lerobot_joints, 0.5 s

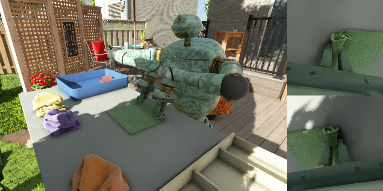R joints 115 22 -98 134 -145 115 168, 430 -73 822, 35 -7 -93, -93 6 -36, 14. L joints 112 35 -95 133 104 -104 34, 463 101 821, 32 -3 -95, 94 -13 32, 14. Torso joints 152. Base. Camera 975 620 1232, -58 -72 -39, -78 62 1
{"right_j1.pos": 114.8, "right_j2.pos": 22.4, "right_j3.pos": -98.0, "right_j4.pos": 133.8, "right_j5.pos": -145.3, "right_j6.pos": 114.7, "right_j7.pos": 168.2, "right_grip.pos": 13, "left_j1.pos": 111.8, "left_j2.pos": 35.0, "left_j3.pos": -95.4, "left_j4.pos": 132.5, "left_j5.pos": 103.9, "left_j6.pos": -104.3, "left_j7.pos": 33.8, "left_grip.pos": 13, "t1.pos": 151.8, "forward.pos": 0.0, "left.pos": 0.0, "turn_left.pos": 0.0}

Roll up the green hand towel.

{"right_j1.pos": 115.0, "right_j2.pos": 22.2, "right_j3.pos": -98.3, "right_j4.pos": 133.7, "right_j5.pos": -145.5, "right_j6.pos": 114.8, "right_j7.pos": 168.1, "right_grip.pos": 6, "left_j1.pos": 111.7, "left_j2.pos": 34.9, "left_j3.pos": -95.3, "left_j4.pos": 132.1, "left_j5.pos": 103.8, "left_j6.pos": -104.2, "left_j7.pos": 33.4, "left_grip.pos": 6, "t1.pos": 151.6, "forward.pos": 0.0, "left.pos": -0.1, "turn_left.pos": 0.0}
